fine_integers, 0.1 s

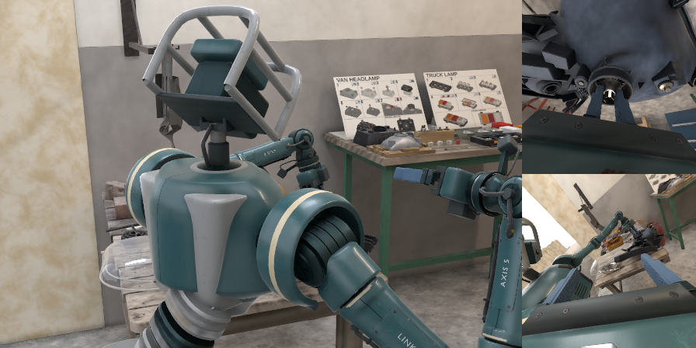R 296 -250 412, 25 96 -13, 88 -28 -38, 110. L 608 291 163, 13 -32 -94, 93 37 0, 21. Base. Camera -555 -800 694, 63 74 -26, 76 -65 -2
29550,-24989,41226,-16288,-8077,-10510,11000,60794,29097,16334,15869,23504,-2823,2063,0,0,0

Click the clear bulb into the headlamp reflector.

29550,-24995,41224,-16287,-8076,-10510,11000,60794,29097,15233,15861,23506,-2823,26,-6,-24,3
